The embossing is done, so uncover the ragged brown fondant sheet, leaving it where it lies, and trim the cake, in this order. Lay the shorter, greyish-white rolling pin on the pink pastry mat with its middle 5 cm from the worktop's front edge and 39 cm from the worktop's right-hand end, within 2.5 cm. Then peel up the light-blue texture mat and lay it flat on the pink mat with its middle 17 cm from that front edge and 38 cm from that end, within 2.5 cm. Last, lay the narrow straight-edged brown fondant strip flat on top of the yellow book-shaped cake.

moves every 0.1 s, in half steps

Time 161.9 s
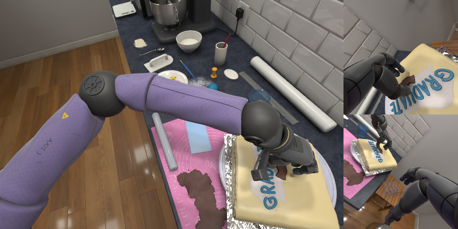C553 R511585222499600500595501531082t517489604i526592607m507592607e519545145 L556609288505600505401504515036t517486605i526434607m507434607e459561310

L477506514494502515500
L475510515494502515500
L484512508495500510500
L491514503498500507500
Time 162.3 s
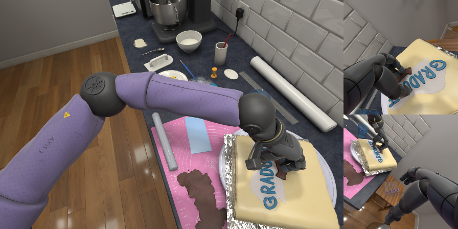C553 R511585222499600500595501531082t517489604i526592607m507592607e519545145 L552612291496600501401496516036t517486605i526434607m507434607e458562312

L496512499
L497510497
L499508496
L497508499
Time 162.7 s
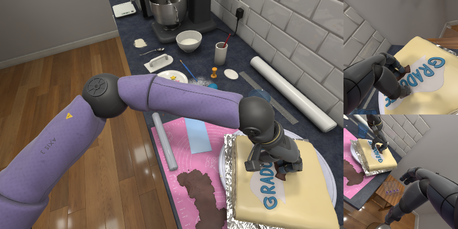C553 R511585222499600500595501531082t517489604i526592607m507592607e519545145 L552615291495600501401495516036t517486605i526434606m507434606e459563312

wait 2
Li500499500
Lm500499500
hold
L497494497
L497488499
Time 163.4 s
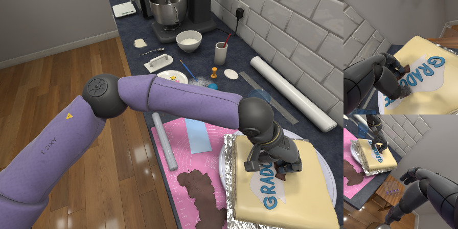C553 R511585222499600500595501531082t517489604i526592607m507592607e519545145 L552615291495600501401495517036t517486605i526434606m507434606e459564312

L499478504
L501472510
L502478518
L503488528
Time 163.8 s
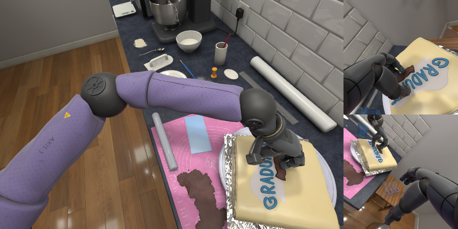C553 R511585222499600500595501531082t517489604i526592607m507592607e519545145 L552611293495600501402495517036t517486605i526434606m507434606e458563312

L503496528
L501496523
L500496513
hold
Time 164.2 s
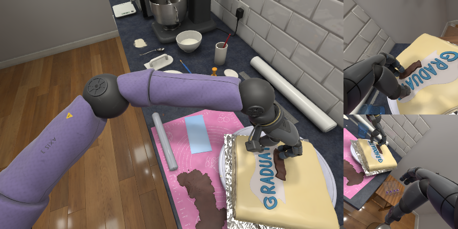C553 R511585222499600500595501531082t517489604i526592607m507592607e518545145 L553611299495600501402495517036t517486605i526434606m507434606e459564312

hold
hold
L498504501
L499510504
L499510504
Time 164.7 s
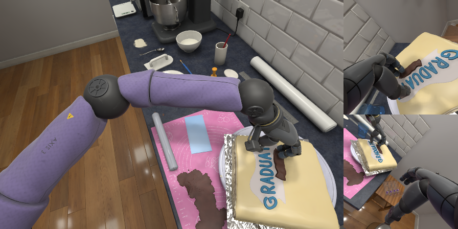C553 R511585222499600500595501531082t517489604i526592607m507592607e518545145 L553612300495600501401495517036t517486605i526434606m507434606e459565312

L500508500
L499506498
L497506497
L497506497
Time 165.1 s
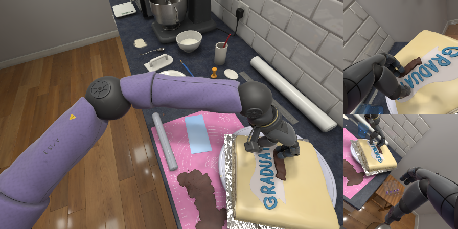C553 R511585222499600500595501531082t517489604i526592607m507592607e519545145 L554614300495600501401495517036t517486605i526434606m507434606e459566312

L497506499e503498495
hold
hold
hold
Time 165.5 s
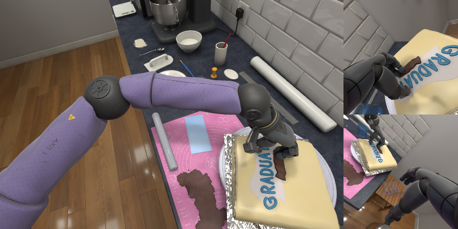C553 R511585222499600500595501531082t517489604i526592607m507592607e518545145 L554615300496600501401496517036t517486605i526434606m507434606e459565312

L497500497
Li500501500m500501500
L497494497
L497486499
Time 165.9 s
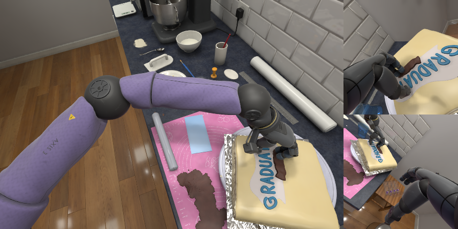C553 R511585222499600500595501531082t517489604i526592607m507592607e519545145 L554615300495600501401495517036t517486605i526434606m507434606e459565312

L497476499
L495468497
L492466496i500499500m500499500
L489472499
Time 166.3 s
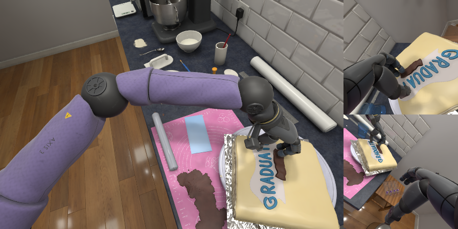C553 R511585222499600500595501531082t517489604i526592607m507592607e518545145 L553610300495600501402495517036t517486605i526435606m507435606e458562312

L493482498
hold
L499496496
hold
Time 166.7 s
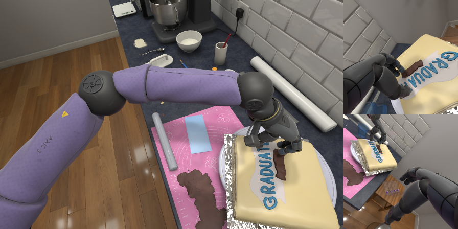C553 R511585222499600500595501531082t517489604i526592607m507592607e518545145 L552608300495600501402495517036t517486605i526434606m507434606e458561312

L496494499t500506500i500494500m500494500
L492482501499498498500t500518500i500482500m500482500
L486466503499496498500
L469448515500494500500
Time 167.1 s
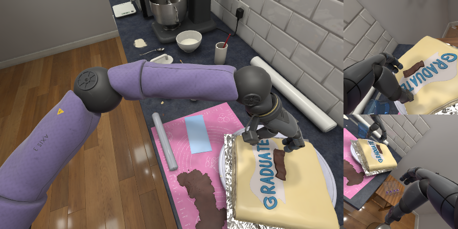C553 R511585222499600500595501531082t517489604i526592607m507592607e518545145 L550603301496600501401496515067t517501606i526418607m507418607e456560313

L451440525500492500500t500505500
L431448538499490498500
L417464547499488498500
L410474553499488498500
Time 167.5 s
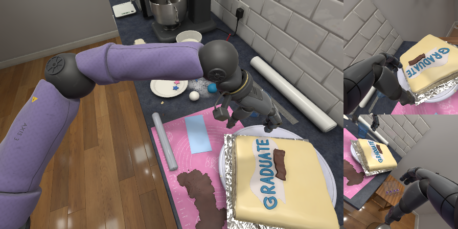C553 R511585222499600500595501531082t517489604i526592607m507592607e518545145 L535594311497600500400497507072t516504606i526416606m507416606e442555320

L410476551501490497500
L410478551501490497500
L410478551499488498500
L417480547500490500500
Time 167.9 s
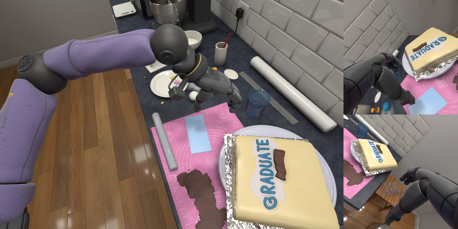C553 R511585222499600500595501531082t517489604i526592607m507592607e519545145 L516590323500600500400500498072t516504606i526416606m507416606e422558327

L427482541500492500500
L445486531500494500500
L464490518500496500500
L483492506
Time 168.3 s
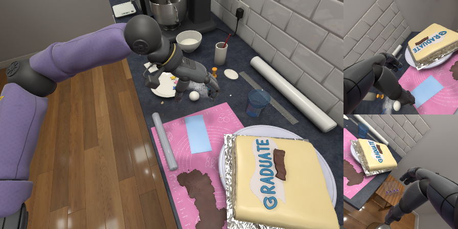C553 R511585222499600500595501531082t517489604i526592607m507592607e519545145 L506588329500600500400500494072t516504606i526416606m507416606e411562329

L494496500
hold
hold
L499496496
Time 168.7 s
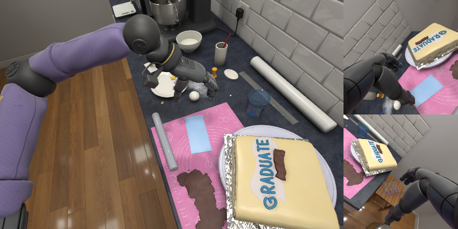C553 R511585222499600500595501531082t517489604i526592607m507592607e519545145 L505588329500600500400500494072t516504606i526416606m507416606e410562329

hold
hold
hold
hold
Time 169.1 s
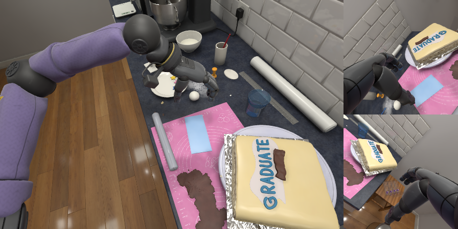C553 R511585222499600500595501531082t517489604i526592607m507592607e519545145 L505588329500600500400500494072t516504606i526416606m507416606e410562329

done
